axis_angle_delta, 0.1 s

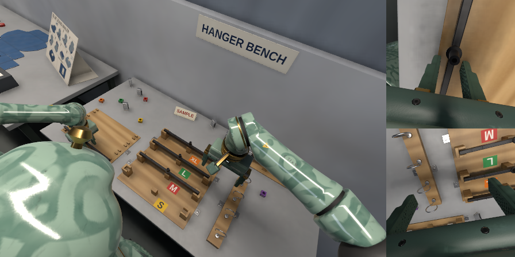R 460 -118 250, 0 0 -100, 0 100 0, 110. L 344 453 16, 0 0 -100, 100 0 0, 31. Base. Camera 164 -121 751, 59 26 -76, 54 -83 14

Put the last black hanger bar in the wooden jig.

right position: 0.0 0.0 0.0
left position: 0.0 0.0 -0.1; rotation: 0.67 0.53 0.52 0.1; gripper: 0.6
base: 0.0 0.0 0.0
